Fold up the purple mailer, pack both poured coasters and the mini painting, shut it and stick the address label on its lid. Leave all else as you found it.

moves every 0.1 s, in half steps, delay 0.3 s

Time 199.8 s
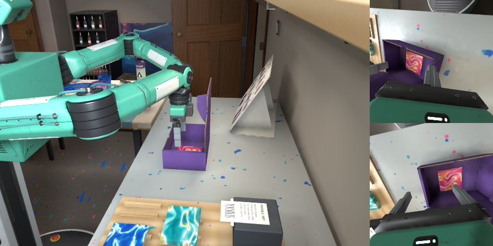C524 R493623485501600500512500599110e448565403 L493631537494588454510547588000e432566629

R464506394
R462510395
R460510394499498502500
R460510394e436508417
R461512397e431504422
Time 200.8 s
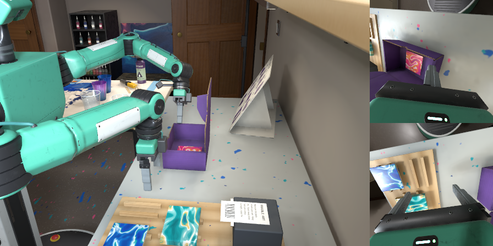C524 R475625430501600500511500599110e419566355 L493631537494588454510547588000e432566629

R460510398e414508453
R463510405
R476506439
hold
R500500500499498502500
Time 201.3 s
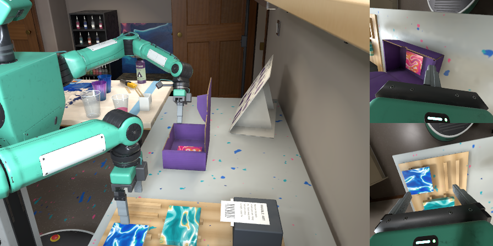C524 R463629400501600500511499599110e391571337 L493631537494589454510547588000e432566629

R501498503
R499498502500500500500
hold
hold
hold
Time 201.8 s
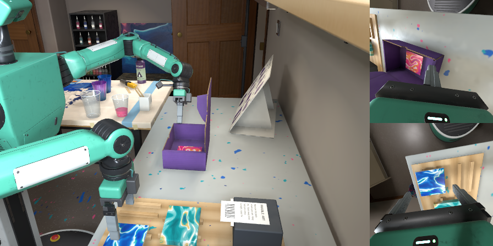C524 R461629395501600500511500599110e389571336 L493631537494589454510547588000e432566629

hold
hold
R501498503
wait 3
R500536500500502500500
R502572501
R502580501499502502500
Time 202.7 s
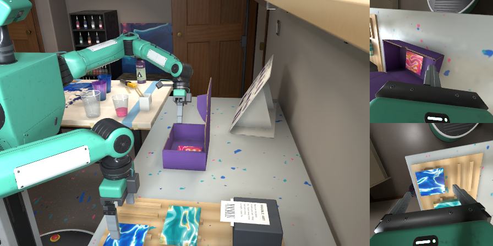C524 R461629395501600500511500599110e389571336 L493631537494589454510546588000e432566629

R500562500500502500500
R497534501
R497510501
hold
R500498500500500500468
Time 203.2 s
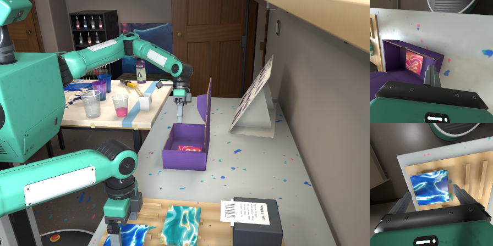C524 R462645395500600500513500599110e390577336 L493631537494589454510546588000e432566629

hold
hold
hold
hold
hold
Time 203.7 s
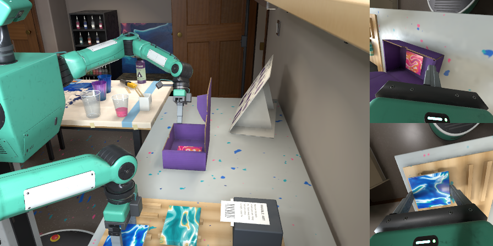C524 R462645395500600500513500599094e390577336 L493631537494589454510546588000e432566629

R503458515
R509420534e524470511
R520420563e552464526
R528448586e576468541
R533472598
R539478601
R538482602
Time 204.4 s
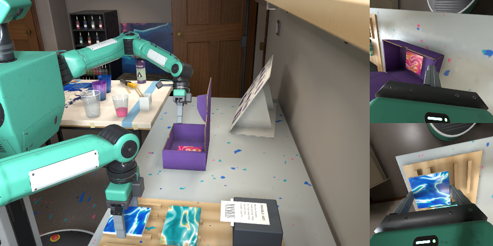C524 R464633402501600500513499599094e395572338 L493631537494589454510546588000e432565629

R536482601
R536480601
R536482601e574484577
R538482602e570482581
R538482602e564486583
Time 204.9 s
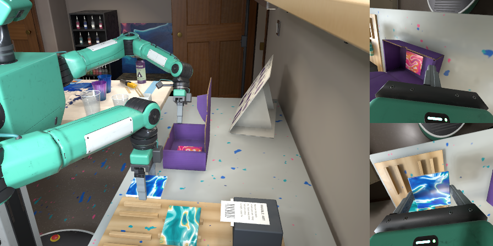C524 R475627430500600500513500599094e422567357 L493631537494589454510546588000e432566629

R536482601e559492584
R536484601e557494592
R533490602e551498594
R532496604e547500598
R531498603e541504600
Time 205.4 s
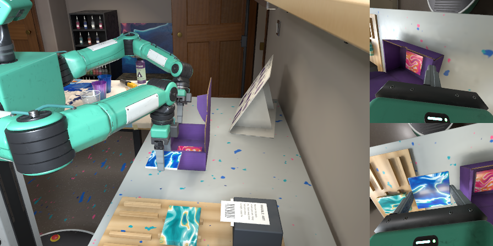C524 R484623455500600500513500599094e436564375 L493631537494589454510547588000e432566629

R531498601e533504598
R531498601e530504605
R531500601
R530516596
R527536585
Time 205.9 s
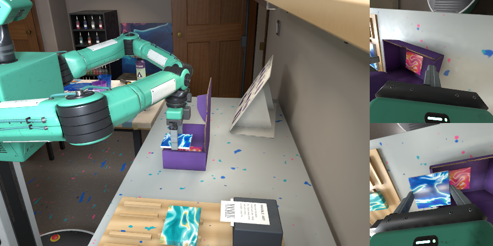C524 R493622485500600500513500599094e449564406 L493631537494588454510547588000e432566629

R521564554
R512584525
R507584504
R502568501
R501548498
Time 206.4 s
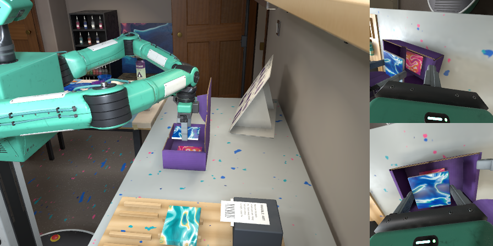C524 R500632506500600500513500599094e452572427 L493631537494588453510547588000e432566629

R500534500501498498512
R499518497
R499506497500500500500
hold
hold
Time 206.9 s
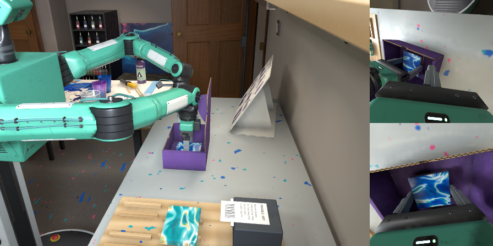C524 R501646507500600501512499599102e453578428 L493631537494588454510547588000e432566629

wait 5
R497498496
hold
hold
hold
R496456498
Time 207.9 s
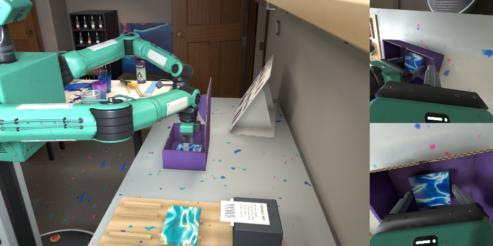C524 R501647507500600501512499599106e453579427 L493631537494588454510547588000e432566629

R493412496500502500504
R489392487500506500500
R483406473500512500500
R481432447500522500500
R477464426500532500500
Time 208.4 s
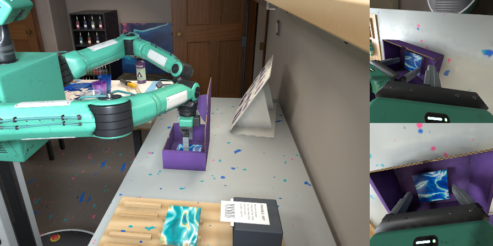C524 R500635506500600501513499599110e452571425 L493631537494588454510547588000e432566629

R476484414500538500500e486482417
R476492414502538501500e484486421
R475494416501536503500
R473496415499536502500
R475494416500538500500
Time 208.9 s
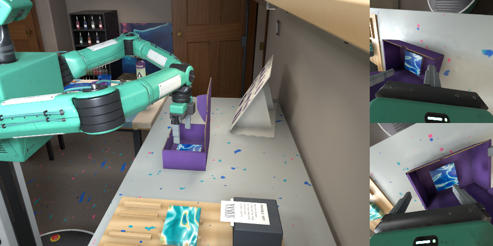C524 R495623490501600500538499593110e449563405 L493631537494588454510547588000e432566629

R478496415500538500500
R482498415499536502500
R489500416499536502500
R498502415500536500500
R504506413500538500500e465498442
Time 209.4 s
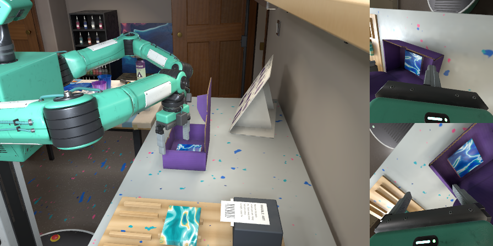C524 R489622468501600501567499575110e441562385 L493631537494588454510547588000e432566629

R508508413500538500500
R512508415500536500500
R513510414500536500500
R513510414500538500500
R513510414500538500500
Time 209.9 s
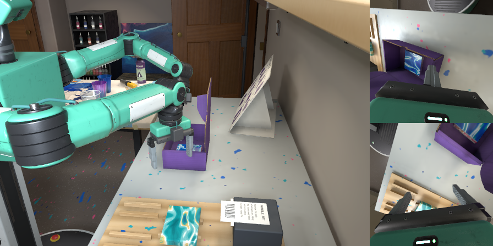C524 R489623445501600501588499548110e432562370 L493631537494588454510547588000e432566629

R514510416500536500500
R512510415500536500500
R512508415500536500500e472502471
R512508415500538500500
R511508422500536500500
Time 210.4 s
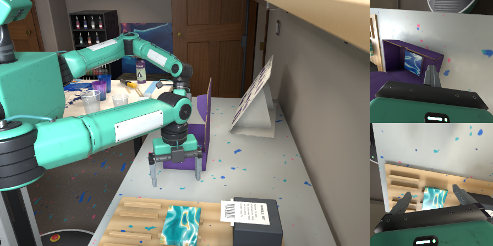C524 R493626423501600501599499516110e423565359 L493631537494589454510547588000e432566629

R507506449500522500500
hold
hold
R499498502
hold
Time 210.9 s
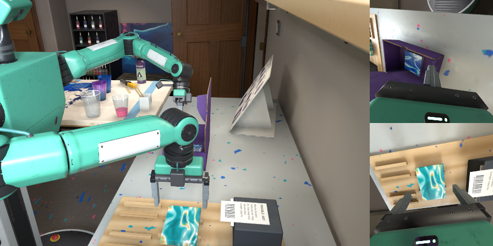C524 R496628405501600501599500489110e418566354 L493631537494589454510546588000e432566629

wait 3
R501498503
hold
hold
R497500501
hold
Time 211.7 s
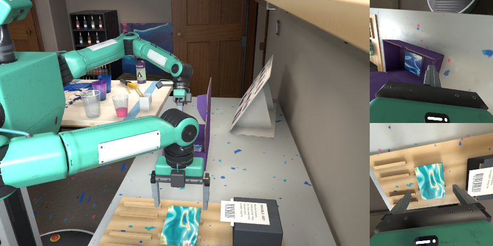C524 R496628405501600501599499489110e418566354 L493631537494589454510547588000e432566629

R499506502
R500536500499502502500
R498568499
R496576498
R498564499
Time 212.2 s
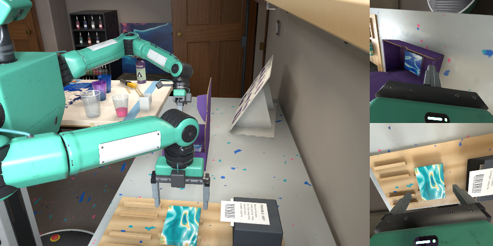C524 R496631406500600501599500489110e418567354 L493631537494589454510547588000e432566629

R499536502
R499510502498500499500
hold
hold
hold
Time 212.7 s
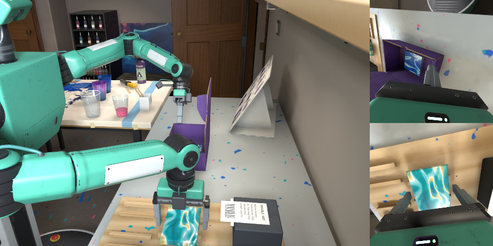C524 R496644405500600500599500488110e419573354 L493631537494589454510547588000e432566629

R498500499500500500468
hold
hold
R499498502
hold
hold
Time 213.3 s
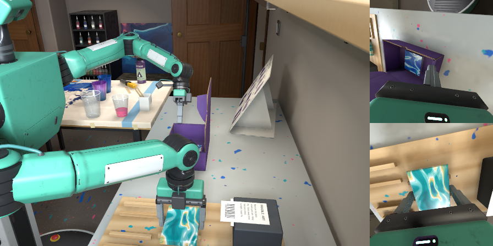C524 R496644405500600500599500488090e419573354 L493631537494589454510547588000e432566629

hold
R499456515500496500500
R497416535500490500500e512460516
R493418562500478500500e519458524
R486452581500468500500
R484474589500462500500
R482478588500460500500
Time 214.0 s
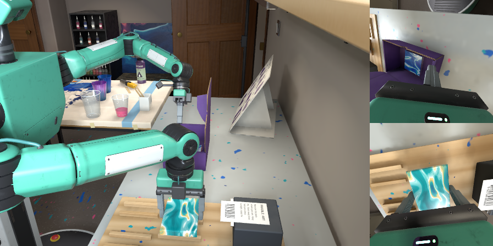C524 R496633410500600500600500493089e421567357 L493631537494589454510546588000e432566629

R482482588502460501500
R482482588502460501500
R482484588500460500500
R482482588500460500500e533486548
R482484588500460500500
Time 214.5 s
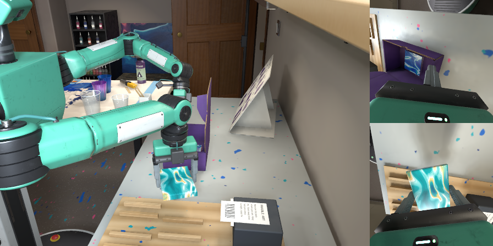C524 R491627433500600500596500528089e429564366 L493631537494589454510547588000e432566629

R485484587500460500500
R492488587502460501500
R502490585502460501500
R512494586500460500500
R521496587501460498500
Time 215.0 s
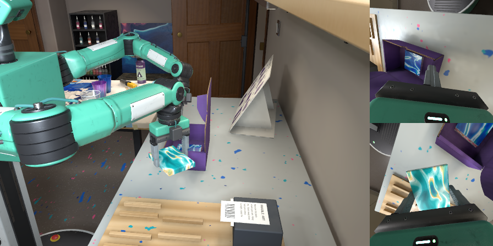C524 R487623455500600500581500558089e436562377 L493631537494588454510547588000e432566629

R526498587501460498500
R527498585501460498500e528500583
R525498584500460500500e525500589
R527498585501460498500
R527502585501460498500 L498510499
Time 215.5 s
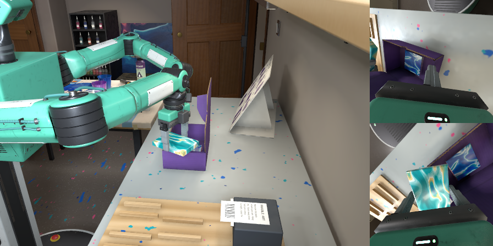C524 R492622480500600500551500586089e447563400 L493631537494588454510547588000e432566629

R526514582501462498500
R521546566500472500500
R515578544500482500500
R509584521501492498500
R506572506
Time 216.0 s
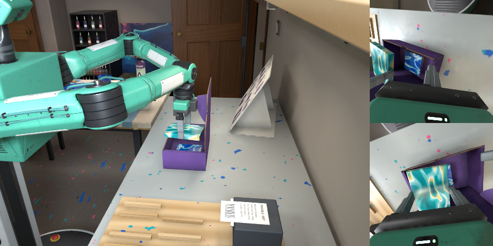C524 R498623500500600501521499598089e451565419 L493631537494588454510547588000e432566629

R503554499501500498500
R501540498500500500512
R498518499
R498506499
hold
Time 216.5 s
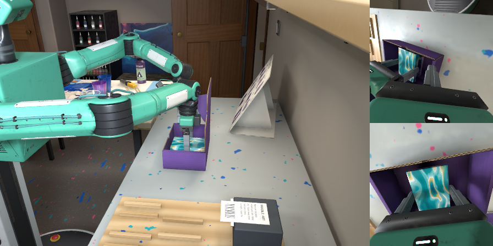C524 R501643507500600501512499599089e453577427 L493631537494588454510547588000e432566629

hold
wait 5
R497498496
hold
hold
hold
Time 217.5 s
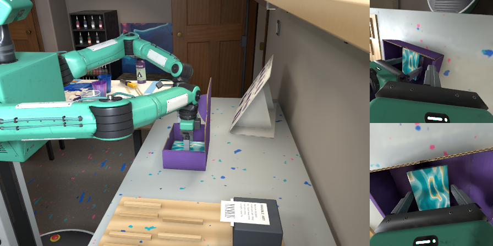C524 R501644507500600501513499599101e453577427 L493631537494588454510547588000e432566629

R496454498 L498518499
R495412493 L498524499
R487400474507500499500 L498526499
R477420451512500500500 L498526499502500501500
R471440427517500498500
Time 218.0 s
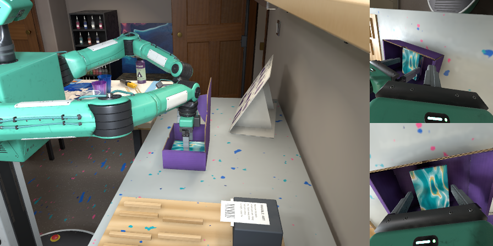C524 R501638507500600501513499599101e453576427 L493631537494588453510547588000e432566629

R467456414520498497460
R474468406522498498460
R485476403523500499460
R500484400522500501460e456516388
R519486401521500500460
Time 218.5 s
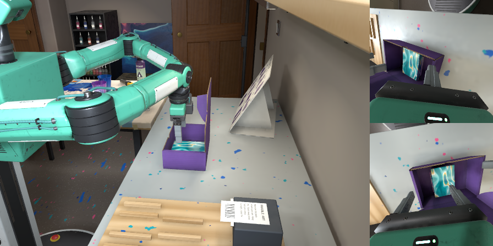C524 R494620491503599514512486598083e449567405 L493631537494588453510548587000e432567629

R548486417522500498466
R572488434522500498500
R589488453519500499500
R591490470516500500500
R564494500510500499500
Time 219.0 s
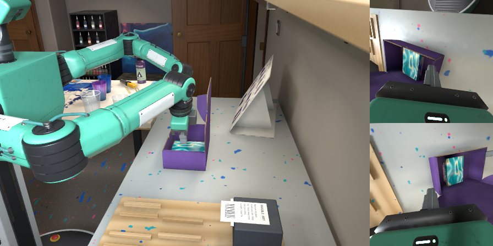C524 R502615465505593535511464593000e438573376 L493631537494588453510548587000e432566629

R526498523
R496498528
R482498516
R473502517
R467502523
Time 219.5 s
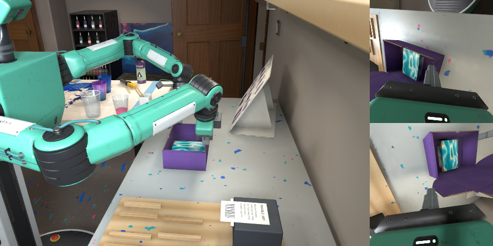C524 R514614464505590542511457590000e441575381 L493631537494588453510548587000e432566629

R461500534
R462500545
R469500556
R480502562501500498500e516494529
R494502565499502490500e515488531
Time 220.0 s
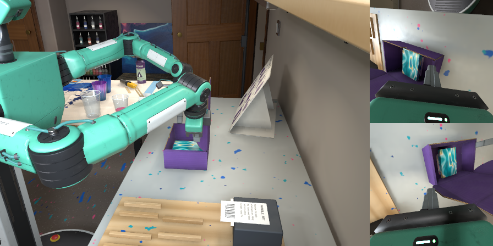C524 R506614469506591542511457590000e440575379 L493631537494588453509547588000e432566629

R506502565498504483500e516486534
R512500557498504478500
R514500546499504481500
R508500527500502488500
R501498507501500498500
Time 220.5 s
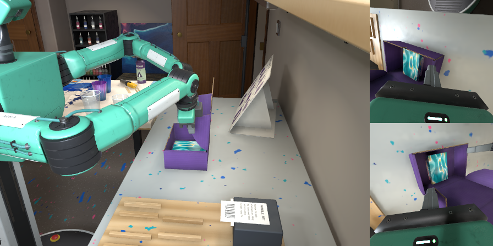C524 R505614485516590541508458590000e443572387 L493631537494588453509548587000e432566629

R480498473501498507500
R461498447504498514500 L501518503502500501500
R451492435510506519500 L511486522502494505500
R452484433515514522540 L523446542500488509500
R455476437518518521540 L530410550497484510500e484478509
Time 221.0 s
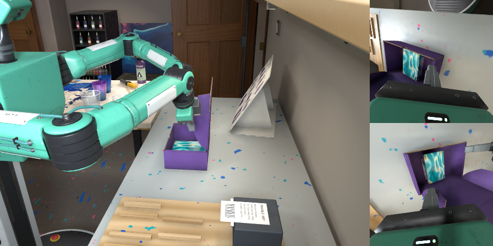C524 R502614483516590541508457590000e442572383 L493631537494588452509548587000e432567629

R462472441519520519540 L527398551494484511540e489470503
R492466448521522520540 L538402543492482514540
R527462458519522519540 L555414532490478518540
R557464474520524518540 L576434516489476521540
R574470490518524517526 L586452497486474522540
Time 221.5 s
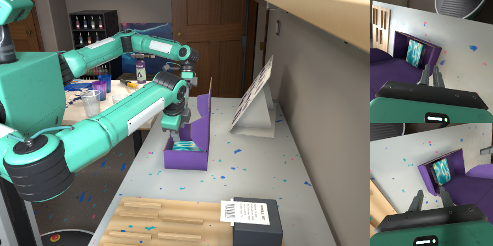C524 R494607468508584554531447579064e431575367 L501611550492585448492552585032e428562631

R579484509518524517500 L587476470486472522539e567494436
R576498523517522514500 L578496453486474522500e564498432
R547504519511514508500 L548502462491482513500e546506452
hold
R496498500501502498500
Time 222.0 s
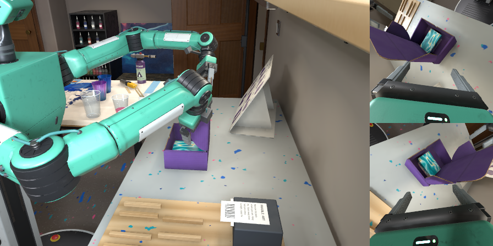C524 R512602467507575565555442560110e436578373 L522600547489576436463557573110e442560618

hold
L496500498
hold
hold
hold
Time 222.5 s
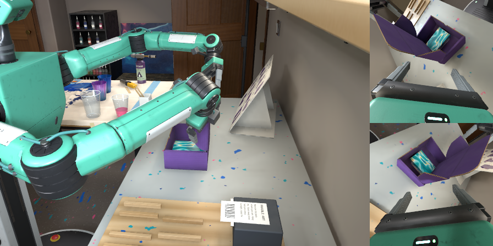C524 R514602468509574567557441558110e437578375 L524601545490575434459557571110e443560617

hold
hold
hold
R496498498 L496498500
hold
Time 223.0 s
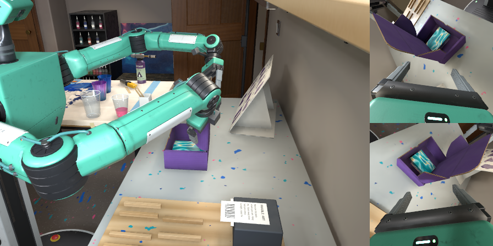C524 R515602468509574567557441558110e437579375 L524601545490575434459557571110e443560617

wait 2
R498498499
R500498513 L494498474
R501496535500498500500 L484498432501498498500
R504496552e524490543 L483498422e516494479
R505496557500498500500 L488498455e510494485
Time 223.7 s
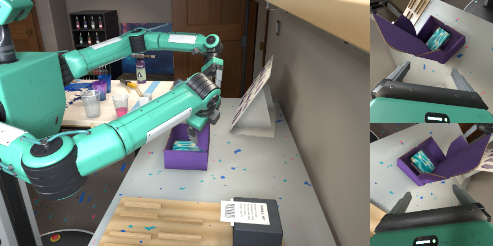C524 R515602468509574567557441558110e437578375 L524601545490575434459557571110e443560617

R496494553500498500490 L487496482498498499490e502496496
R482494545 L475492484
R466492541501500498489 L458492473500500500479
R458496543 L446496461
R450504537500500500490 L442504468500500500490
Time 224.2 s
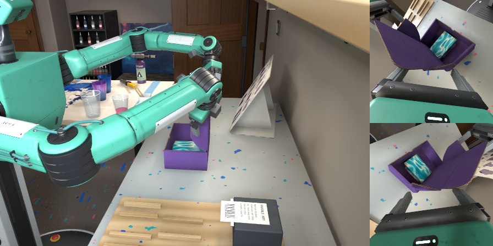C524 R516602480507574567556442559100e442576383 L521601533491575434459557571110e444559615

R446514521 L442512489
R445522504500500500492 L444522506500502500491e477506526
R450528496 L450528512
R455534496500500500497 L456536510500500500497
R460542499 L461544509
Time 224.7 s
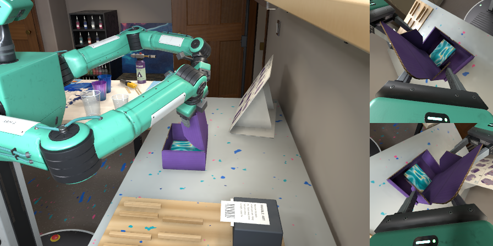C524 R504603490507574566556442559072e440577381 L508602527492575434458557570071e438559622

R465546501 L468546505
R472550501500500500497 L474550502
R482542499 L482540499
R492524498 L491518500
Re500500500 L496502498
